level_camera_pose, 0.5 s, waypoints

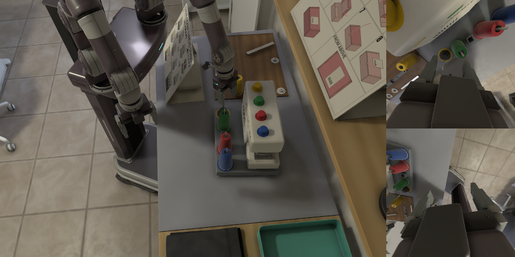R -215 849 577, 0 100 0, -89 1 -45, 94. L 92 1018 826, 11 99 -11, -72 0 -69, 63. Base. Camera 1226, -4 83 55, 100 5 0
R446712394500600500411501455094 L523754456511599489428500431063 B500500500

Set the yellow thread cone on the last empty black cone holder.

R446712394500600500411500454094 L535758490513599494454501411063
